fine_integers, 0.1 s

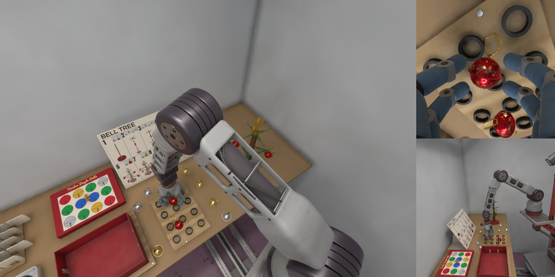R 725 63 39, -5 6 -100, -69 -72 -1, 40, tips 18 -28 146, 18 28 147, -18 29 146, -18 -28 146. Base. Camera 360 223 939, 43 -46 -78, -73 -68 0
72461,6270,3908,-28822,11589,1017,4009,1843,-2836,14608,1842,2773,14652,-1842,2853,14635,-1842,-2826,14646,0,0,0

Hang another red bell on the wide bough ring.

72422,6330,3236,-28809,11574,997,2430,1843,-2115,14609,1842,2064,14653,-1842,2090,14635,-1842,-2063,14646,2,1,0
